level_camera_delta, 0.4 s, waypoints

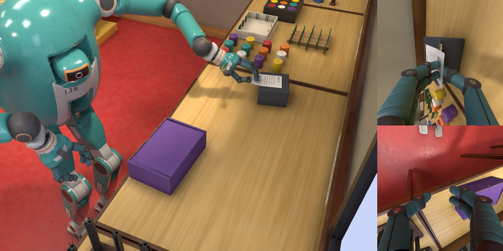R -315 809 692, 30 92 24, 49 -37 79, 35, tips 0 -27 146, 12 26 147, -12 26 147. L 245 850 1179, 86 49 -15, -48 87 10, 0, tips 0 9 145, 12 -7 146, -12 -6 146. Base. Camera 933, 0 68 73, 100 1 0

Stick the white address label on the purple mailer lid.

R500500500500500500501t500500500i500500500m500500500 L497478500500500500500t500493497i500507497m500507497
